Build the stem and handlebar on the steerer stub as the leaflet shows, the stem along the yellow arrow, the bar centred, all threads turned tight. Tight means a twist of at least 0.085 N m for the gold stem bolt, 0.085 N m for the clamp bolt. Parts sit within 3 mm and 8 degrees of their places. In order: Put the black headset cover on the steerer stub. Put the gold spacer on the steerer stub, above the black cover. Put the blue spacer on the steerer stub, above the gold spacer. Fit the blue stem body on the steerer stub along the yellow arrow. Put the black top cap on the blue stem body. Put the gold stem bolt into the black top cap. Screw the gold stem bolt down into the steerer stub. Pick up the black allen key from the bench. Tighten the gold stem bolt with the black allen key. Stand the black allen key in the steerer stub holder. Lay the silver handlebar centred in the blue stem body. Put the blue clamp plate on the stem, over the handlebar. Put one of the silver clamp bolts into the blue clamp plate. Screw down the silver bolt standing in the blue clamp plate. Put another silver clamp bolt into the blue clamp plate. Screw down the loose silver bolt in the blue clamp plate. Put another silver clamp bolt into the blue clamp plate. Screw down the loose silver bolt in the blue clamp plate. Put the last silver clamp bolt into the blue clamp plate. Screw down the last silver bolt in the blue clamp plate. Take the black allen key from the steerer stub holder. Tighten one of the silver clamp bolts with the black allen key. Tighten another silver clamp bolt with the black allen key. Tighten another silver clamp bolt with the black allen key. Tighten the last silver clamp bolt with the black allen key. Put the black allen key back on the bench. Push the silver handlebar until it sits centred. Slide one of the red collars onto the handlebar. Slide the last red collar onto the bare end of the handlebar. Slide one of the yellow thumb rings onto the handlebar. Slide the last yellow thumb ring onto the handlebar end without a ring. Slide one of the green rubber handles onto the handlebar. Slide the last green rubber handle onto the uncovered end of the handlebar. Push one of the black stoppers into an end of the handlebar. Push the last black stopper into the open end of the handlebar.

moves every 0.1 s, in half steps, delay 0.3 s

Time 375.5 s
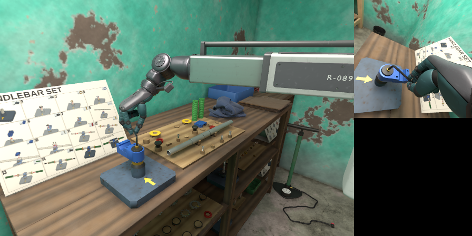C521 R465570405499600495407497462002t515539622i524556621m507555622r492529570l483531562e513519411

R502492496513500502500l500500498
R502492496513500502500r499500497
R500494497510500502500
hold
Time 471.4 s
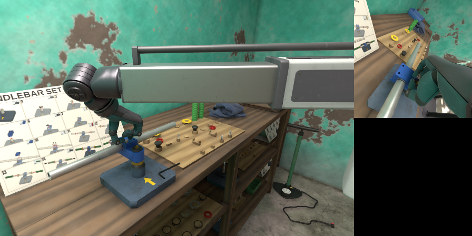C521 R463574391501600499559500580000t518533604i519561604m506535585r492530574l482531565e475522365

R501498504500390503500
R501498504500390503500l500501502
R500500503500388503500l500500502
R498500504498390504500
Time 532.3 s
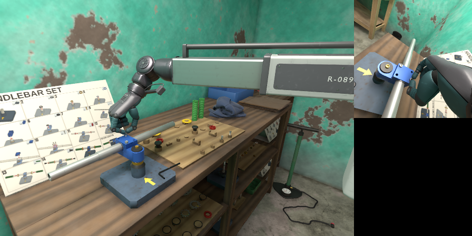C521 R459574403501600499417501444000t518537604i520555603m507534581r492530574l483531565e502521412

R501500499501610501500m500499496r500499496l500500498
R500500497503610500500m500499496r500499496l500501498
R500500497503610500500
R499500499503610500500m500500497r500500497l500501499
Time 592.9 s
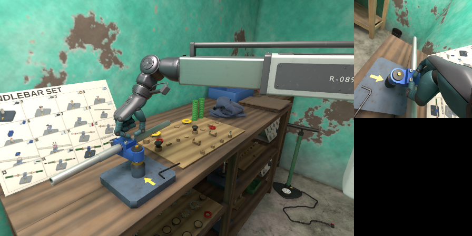C521 R466574397510600499418507443000t518533605i519561604m507534581r492530571l482531562e505520407

R500500503498472507500m500501502r499501503l500501502
R500500503498468507500l501501502
R499500501498468510500r500500501
R499500501497470508500l501500501
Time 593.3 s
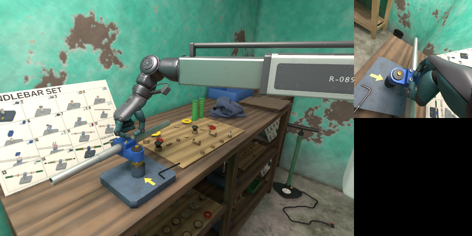C521 R465574397507600499423505436000t517534604i519562605m506535586r492531576l482532569e504521409

R500498503498478504500
R500498503500490503500
hold
hold
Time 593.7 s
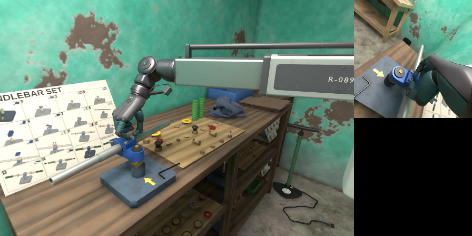C521 R465574397501600499440500420000t517534604i519562605m506536586r492531578l482532570e501522412

R504500499
R507500496t500502500i500498500
Rt500505500i500495499
hold
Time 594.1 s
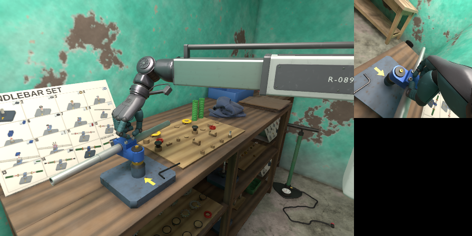C521 R465574397500600499442499419000t517534604i519562605m506536586r492531578l482532570e501522412

Rt500503500i500495499
Rt501498499i501495499
hold
Rt500501498i500499499
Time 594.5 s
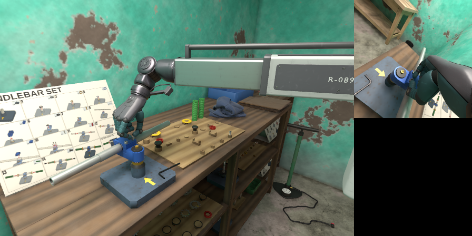C521 R466574396500600499442499419000t517537605i519558604m506536586r492531578l482532570e502522411

Rt500505498i500497498m500499496r500499496l501499497
R503500503499508499500t500504499i500499499m500498496l501499496
R503500503499546499500m500498496r500499496
R503500503501586499500i500498499m500498496r500499496l501500497
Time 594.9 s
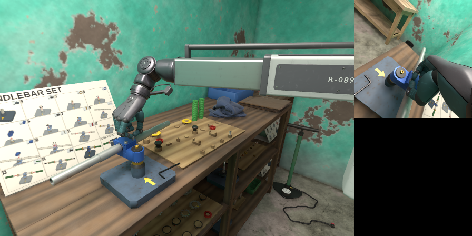C521 R466574396500600499442499419000t518536604i519554603m506536586r492531578l482532570e502522411

R504500502501606501500i500497498m500498496r500499496l501500497
R504500502501610501500t501503498i501497498m500499496r500499496l501500496
R504500502501610501500i501496498m500499496r500499496l501500496
R503500500501610501500t501503498m501499496r500499496l501500496
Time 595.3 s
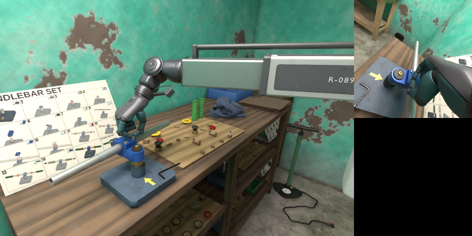C521 R466574397502600499413501451000t517538604i519555603m506534581r492530573l482531565e513521402

R503500497501610501500m501499496r500499496l501500496
R500502497503610500500m500499496r500499496l501500497
R500502497503610500500m500500496r500500496l501500498
R499502499503610500500
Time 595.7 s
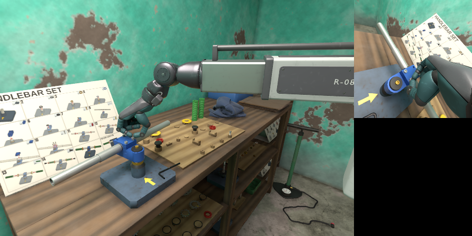C521 R467574397502600498405502532000t517538604i520555603m507532576r492529569l483531560e517521383

R499502499501610499500
R499502499501610499500m500500498r499501498l500500499
R497502500503610497500
R497502500502612496500
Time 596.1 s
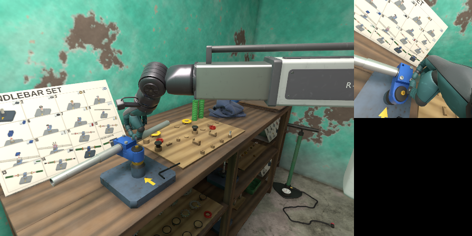C521 R468574396501600498460502592000t517538604i520555603m507532572r492528565l483531558e504521369

R496502501500612497500
R496500501500602497500i500497498r500500499
R497500503500564497500t500501499i500499499
Rt500499500i500501500r500500501
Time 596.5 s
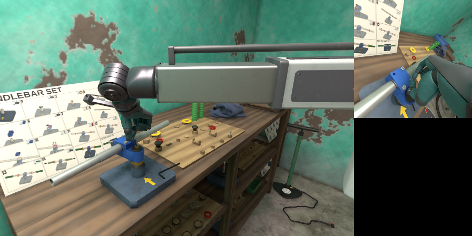C521 R468574395500600499542501591000t517538604i520555603m507532570r492529564l483531556e482522368

R500500503499504499500r500500501
Rt500498500i500501500r499500500
Rt500497500i499504501m500501504r500500503l500500502
Rt500495501i499506502m500501508r500500504l500501504
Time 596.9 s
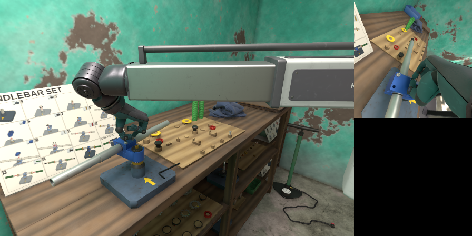C521 R467574395501600500573500568000t517538604i520555603m507532570r492529565l483531556e474522371

Rt500497500i499505501m500502509r500499506l500500505
Rt501499500m500501504r500500505l500500509
Rm499501503l500500505
R500500503500492500500m499501503r499503506l499501505
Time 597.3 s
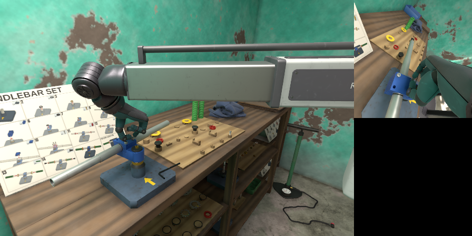C521 R467574395501600499573500568000t517534604i519560604m507533576r492529568l483531559e474522371

R501500504500454500500l500502504
R503500506499412501500m500501503r500502504
R504498504499394501500m500501503r500501502l500501504
R503498503501390501500m500501503l500500503
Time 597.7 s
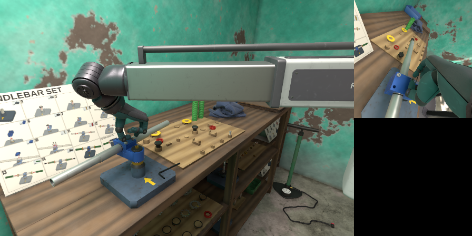C521 R467574396501600499568500573000t518534604i518562604m506534581r491530575l482531566e477522369

R500500503501390501500m500501503
R501500504500390503500m500501503
R501498504497390503500
R500498506497390503500
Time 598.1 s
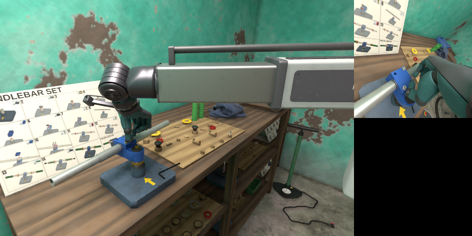C521 R467574396502600499496501600000t518534604i518562604m506535584r491532578l482532570e499522367

R498498504498390504500
R498498504498390504500
R498498504498390504500
R497498506497390503500
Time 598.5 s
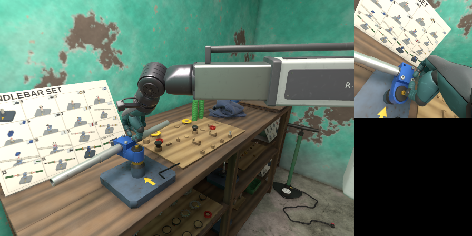C521 R467575396503600499423503564000t518534604i518562604m506536586r491532578l482532570e515522379

R497498506497390503500
R497496503497390503500
R497496500496390501500
R497498503496396501500
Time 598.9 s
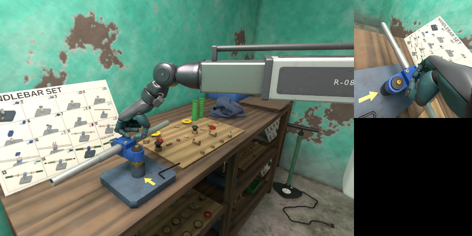C521 R466574397502600500401502486000t518534604i518562604m506536586r491532578l482532570e515522398

R497498503497434500500
R500498503
hold
R503498503497500500500
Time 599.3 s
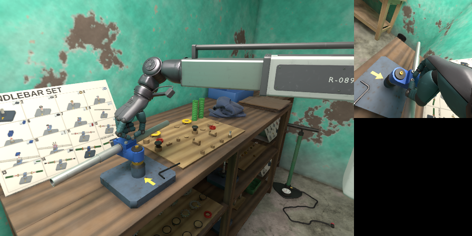C521 R466574396500600500439500421000t518534604i518562604m506536586r491532578l482532570e502522411

hold
hold
Rt500502500i500498500
Rt500505500i501495499
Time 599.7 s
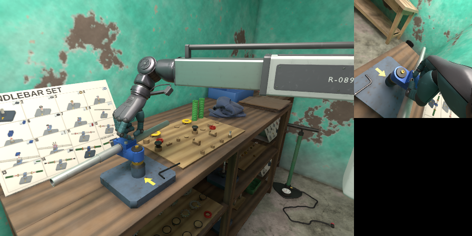C521 R466574396500600499442500418000t518534604i518562604m506536586r491532578l482532570e502522411

hold
Ri501495499
Rt500502500i501495499
Rt500497500
Rt500499499i500499499r500499499l501500500
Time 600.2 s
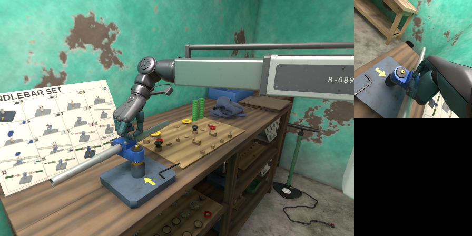C521 R466574396500600499442499418000t518538604i519558604m506536586r491532578l482532570e502522412

Rt500502498i500497498m500499496r500499496l501499497
R500500503500508500500t500504498m500498496l502499496
R501500504500546500500t501505498i501496497m500498496r500499496
R503500503500588500500t500505498i501495497m500498496r500499496l502500496
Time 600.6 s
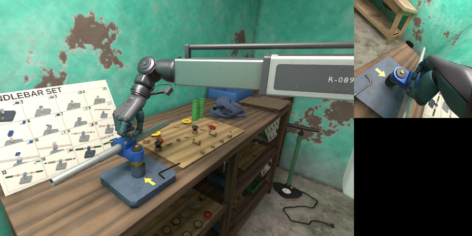C521 R466574396500600499442499418000t518537604i520555603m506536586r491531578l482532570e502522411

R504502502500606500500m500498496r500499496l501499496
R504502502500610500500m500499496r500499496l501499496
R504502502501610501500m500499496r500499496l501499496
R503502500503610500500m500499496r500499496l501500497
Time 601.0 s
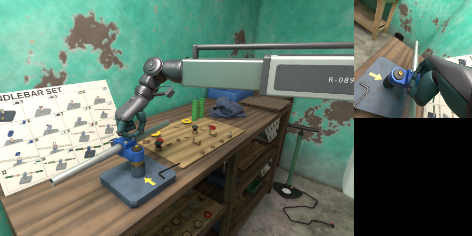C521 R466574397501600499412501452000t518538604i520555603m506534581r491530574l483531565e513522402

R503502500503610500500m500499496r500499496l500500497
R501502499501610501500m500499496r500499496
R501502499501610501500
R500502500503610500500m500500497r500500496l500501499
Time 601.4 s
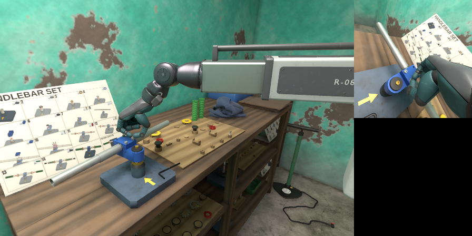C521 R467574397502600499403502522000t517538604i519555603m507533577r492529570l484530560e518521388

R499502499501610499500
R499502499501610499500
R497502500501610499500m500501498r500501497l501500500
R497502500500610497500
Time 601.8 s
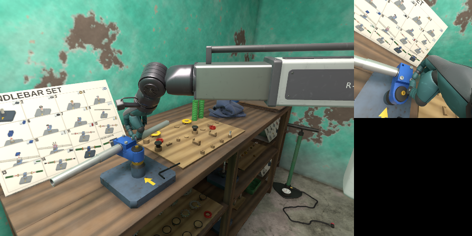C521 R468574396500600499460502592000t517538604i519555603m507532572r492528566l483531557e504522369

R497502500500610497500
R496502501500604497500t501503498i501496498r500500499
R497502503499564496500t500501499i500499499
R498500504499522496500t500499500i500501500m500500501r500500501l500500501
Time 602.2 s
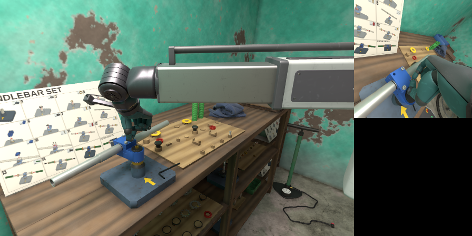C521 R468574396500600499541501591000t517538604i519555603m507533570r492529564l483531556e482522367

hold
Rt500498500i500501500
Rr500500499
Rt500496501i499504501m500500502r500500501l500500501
